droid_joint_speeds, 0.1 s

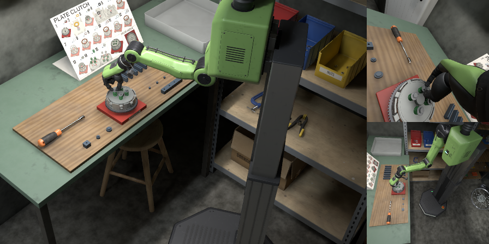R joints 12 2 90 -68 -7, 543 -182 974, -5 -11 -99, 99 8 -6, 2, tips 12 34 123, 16 58 125, 7 45 76, -10 41 68. Torso joints 928. Base. Camera -66 1321 2317, 15 -71 -69, -97 -24 4

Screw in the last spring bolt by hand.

[0.00, 0.00, 0.00, 0.00, 0.00, 0.92, -0.001, -0.048, 0.005, -0.006, 0.046, 0.009, 0.000, 0.000, 0.000, 0.000, 0.000, 0.000, 0.000, 0.000, 0.000, 0.00]
